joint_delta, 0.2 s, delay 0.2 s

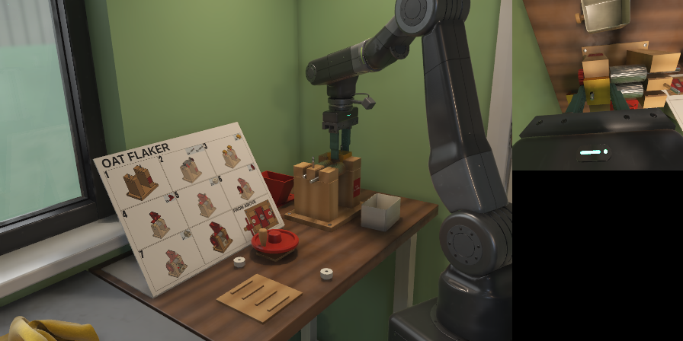R joints -3 28 77 1 76 -20, 555 -38 162, 0 1 -100, -38 92 1, 44. Torso joints 358. Base. Camera -449 699 503, 86 -41 -30, -44 -90 -5

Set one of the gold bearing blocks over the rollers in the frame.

R500502503500496500514 B500500500
